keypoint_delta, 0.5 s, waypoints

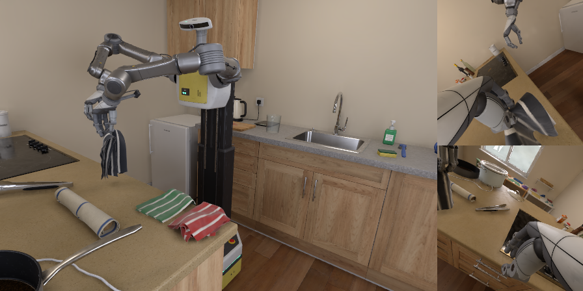R -634 276 1371, 11 99 -2, -61 5 -79, 22, tips 15 32 135, 25 69 135, 6 70 135, -11 70 131. L -438 265 1022, 0 100 0, 83 0 -56, 0, tips 17 -42 133, 25 -58 135, 6 -58 135, -11 -52 132. Base. Camera 1400, 1 28 96, 100 -4 0

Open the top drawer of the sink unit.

R500500500t500499500i500501500m500500500 L502491499500501501500500500t501489496i498508497m500504498r500500500 B500500500
